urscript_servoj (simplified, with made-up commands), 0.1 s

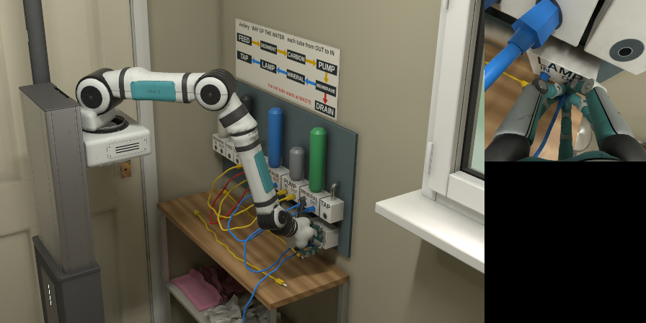R joints 48 78 84 106 44 -29, 600 -345 905, 77 15 -62, -23 -84 -49, 13, tips 0 -12 144, 14 -4 145, 6 11 144, -9 16 146, -16 -9 146. Torso joints 935. Base. Camera -578 -1834 1956, 48 79 -38, 85 -52 -1
servoj([0.8341, 1.3685, 1.4584, 1.8518, 0.7715, -0.5142])
rq_move(234)
set_thumb([0.000, -0.012, 0.144])
set_index([0.014, -0.004, 0.145])
set_middle([0.006, 0.011, 0.144])
set_ring([-0.009, 0.016, 0.146])
set_little([-0.016, -0.009, 0.146])
set_torso([0.935])
set_base([0.000, 0.000, 0.0000])

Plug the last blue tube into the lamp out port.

servoj([0.8413, 1.3740, 1.4625, 1.8664, 0.7922, -0.5388])
rq_move(227)
set_thumb([0.000, -0.016, 0.144])
set_index([0.019, -0.006, 0.145])
set_middle([0.009, 0.014, 0.144])
set_ring([-0.012, 0.017, 0.145])
set_little([-0.019, -0.009, 0.145])
set_base([0.000, 0.000, 0.0002])
